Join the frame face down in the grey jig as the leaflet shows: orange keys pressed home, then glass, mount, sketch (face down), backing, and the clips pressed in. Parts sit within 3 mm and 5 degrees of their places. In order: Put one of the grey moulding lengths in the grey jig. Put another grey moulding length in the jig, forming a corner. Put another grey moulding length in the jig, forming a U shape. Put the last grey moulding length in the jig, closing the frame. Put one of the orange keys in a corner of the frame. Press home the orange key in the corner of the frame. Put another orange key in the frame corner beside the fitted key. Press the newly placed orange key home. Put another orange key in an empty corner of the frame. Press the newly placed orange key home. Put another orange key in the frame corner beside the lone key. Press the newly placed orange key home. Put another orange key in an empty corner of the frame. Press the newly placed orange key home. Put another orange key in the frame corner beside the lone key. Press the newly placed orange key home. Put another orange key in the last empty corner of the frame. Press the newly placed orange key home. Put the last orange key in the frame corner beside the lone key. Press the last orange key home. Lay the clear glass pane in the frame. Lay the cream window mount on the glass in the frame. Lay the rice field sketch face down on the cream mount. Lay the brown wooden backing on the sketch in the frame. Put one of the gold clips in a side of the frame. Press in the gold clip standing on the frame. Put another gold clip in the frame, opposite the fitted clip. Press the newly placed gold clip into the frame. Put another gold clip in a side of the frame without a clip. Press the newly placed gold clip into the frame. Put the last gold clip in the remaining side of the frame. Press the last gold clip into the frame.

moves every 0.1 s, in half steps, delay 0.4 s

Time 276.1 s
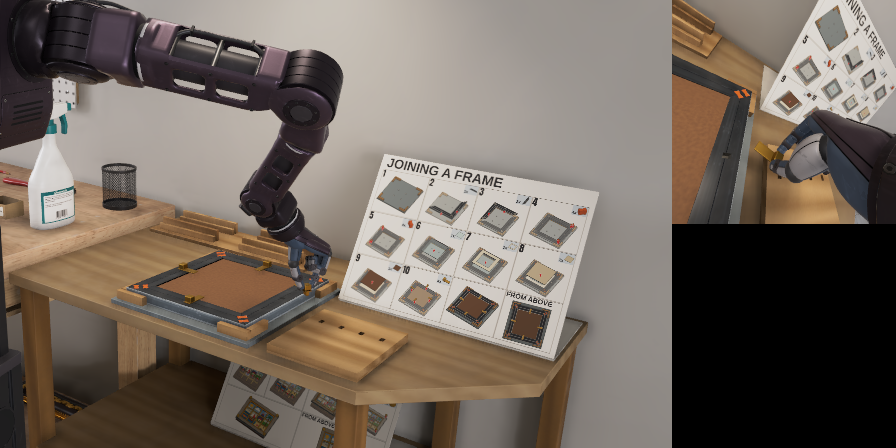C517 R494629581500600499581500558003t513528604i513550605m506538553r492535547l482535543e493537524

R497512503501496502500
hold
hold
hold
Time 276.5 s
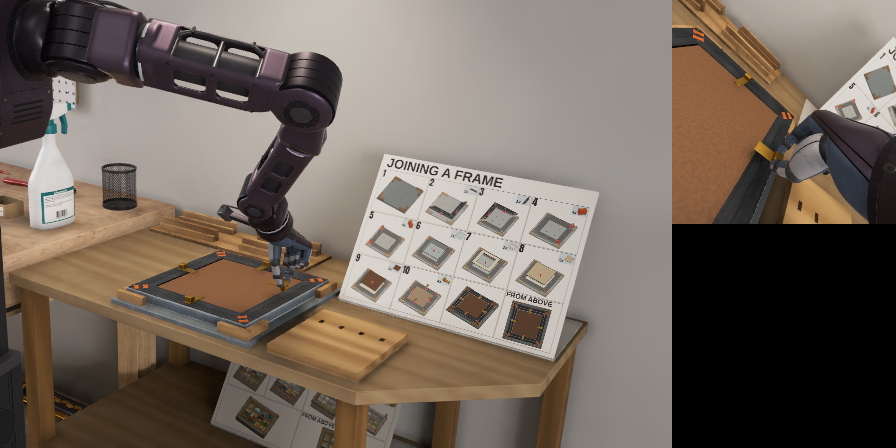C517 R485631588501600499551500586003t513528604i513550605m506538553r492535547l482535543e493538526

R498502501
R498506501
R498508501
R500508500
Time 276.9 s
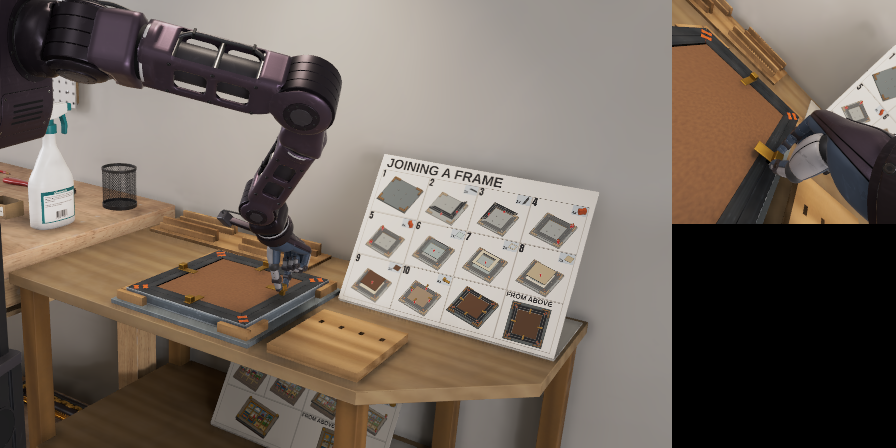C517 R485633588500600500550500587003t513528604i513550605m506538553r492535547l482535543e492539527

R500510500
R498512499
hold
R498504501
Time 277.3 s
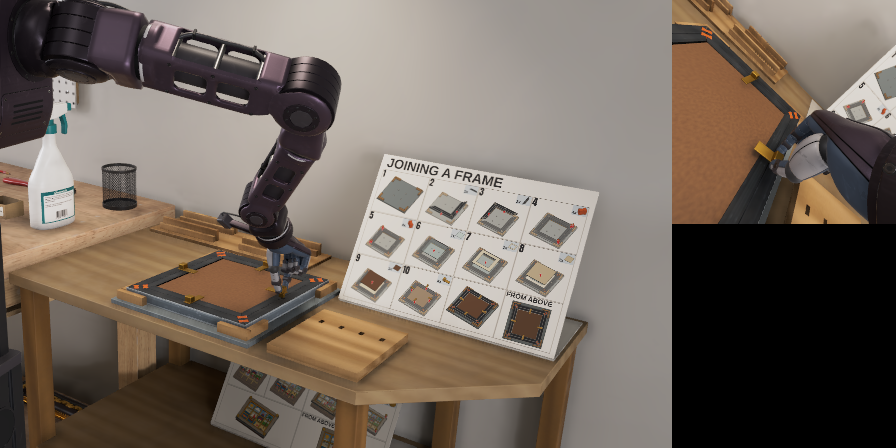C517 R485634588500600500550501587003t513528604i513550605m506538553r492535547l482535543e492539527

hold
hold
hold
R498498501t500506498i501494498r500501500
